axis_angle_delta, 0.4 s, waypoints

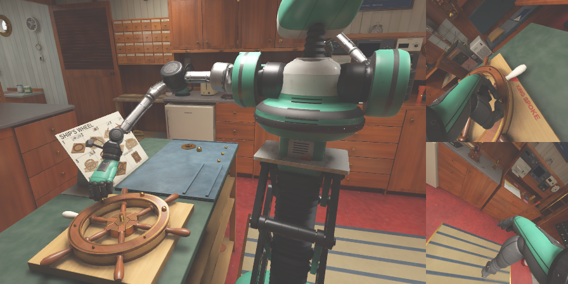R 596 14 471, 0 0 -100, 100 0 0, 96, tips 15 -12 123, 21 106 124, 4 106 125, -13 107 122, -28 104 102. L -356 604 83, -1 0 -100, 98 21 0, 0, tips 18 -35 106, 19 -54 108, 7 -44 74, -10 -40 66, -21 -39 59. Base. Camera -876 -70 558, 85 40 -34, 42 -91 -2

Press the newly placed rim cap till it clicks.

left position: 0.0 0.0 -1.9; thumb: 0.0 -0.4 0.0; index: 0.0 0.3 -0.1; middle: 0.0 0.0 0.0; ring: 0.0 0.0 0.0; little: 0.0 0.0 0.0
